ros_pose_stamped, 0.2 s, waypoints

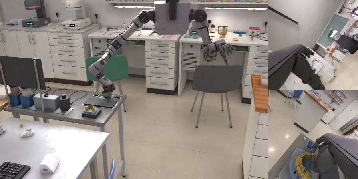R 377 -502 46, 0 1 -100, 32 95 1, 0, tips 16 35 108, 22 56 109, 5 44 67, -12 41 60, -27 38 54. L 559 337 376, 80 19 -57, -60 25 -76, 96, tips 15 12 123, 26 -105 124, 5 -106 125, -16 -106 122, -40 -102 103. Base. Camera 2380 -146 958, -91 -7 -40, -6 100 -3
right_pose: {position: {x: 0.3771, y: -0.5020, z: 0.0455}, orientation: {x: 0.161, y: 0.987, z: 0.005, w: 0.001}}
right_gripper: {position: 0.0000}
right_thumb: {thumb_x: 0.0156, thumb_y: 0.0351, thumb_z: 0.1076}
right_index: {index_x: 0.0217, index_y: 0.0558, index_z: 0.1094}
right_middle: {middle_x: 0.0050, middle_y: 0.0435, middle_z: 0.0670}
right_ring: {ring_x: -0.0115, ring_y: 0.0411, ring_z: 0.0600}
right_little: {little_x: -0.0273, little_y: 0.0384, little_z: 0.0545}
left_pose: {position: {x: 0.5588, y: 0.3374, z: 0.3763}, orientation: {x: -0.575, y: 0.675, z: -0.211, w: 0.411}}
left_gripper: {position: 0.0960}
left_thumb: {thumb_x: 0.0150, thumb_y: 0.0120, thumb_z: 0.1231}
left_index: {index_x: 0.0259, index_y: -0.1054, index_z: 0.1244}
left_middle: {middle_x: 0.0050, middle_y: -0.1062, middle_z: 0.1253}
left_ring: {ring_x: -0.0161, ring_y: -0.1063, ring_z: 0.1217}
left_little: {little_x: -0.0397, little_y: -0.1020, little_z: 0.1032}
base: {forward: 0.0000, left: 0.0000, turn_left: 0.000}

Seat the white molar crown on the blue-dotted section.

right_pose: {position: {x: 0.3770, y: -0.5018, z: 0.0448}, orientation: {x: 0.161, y: 0.987, z: 0.005, w: 0.001}}
right_gripper: {position: 0.0009}
right_thumb: {thumb_x: 0.0157, thumb_y: 0.0344, thumb_z: 0.1075}
right_index: {index_x: 0.0216, index_y: 0.0567, index_z: 0.1093}
right_middle: {middle_x: 0.0050, middle_y: 0.0435, middle_z: 0.0669}
right_ring: {ring_x: -0.0114, ring_y: 0.0407, ring_z: 0.0604}
right_little: {little_x: -0.0271, little_y: 0.0385, little_z: 0.0544}
left_pose: {position: {x: 0.5587, y: 0.3375, z: 0.3764}, orientation: {x: -0.575, y: 0.675, z: -0.211, w: 0.411}}
base: {forward: 0.0001, left: -0.0001, turn_left: 0.000}
